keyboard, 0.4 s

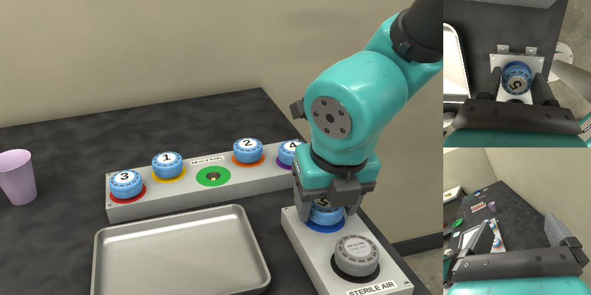R 181 136 786, -98 15 15, 16 8 98, 94. L 122 381 451, -3 97 26, 99 0 12, 56. Camera 442, -3 53 85, 100 6 0

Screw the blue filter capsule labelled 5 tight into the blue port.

L> d1 e25 x16
